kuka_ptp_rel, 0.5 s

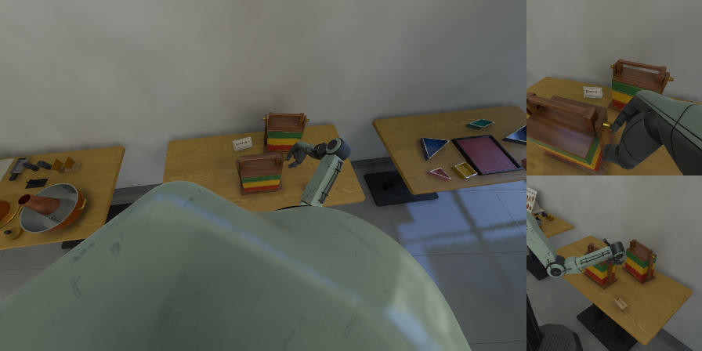R joints -12 16 96 39 -100 -12, 504 259 992, -49 24 -84, 65 74 -17, 14, tips 19 33 148, 20 80 150, 8 52 89, -13 48 80. Torso joints 768. Head 43 63. Camera 77 43 1728, 34 31 -89, 68 -73 0

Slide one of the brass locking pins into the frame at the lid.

PTP_REL {A1 1.04, A2 0.94, A3 -1.37, A4 0.22, A5 -0.28, A6 -1.02}
GRIP(14.0)
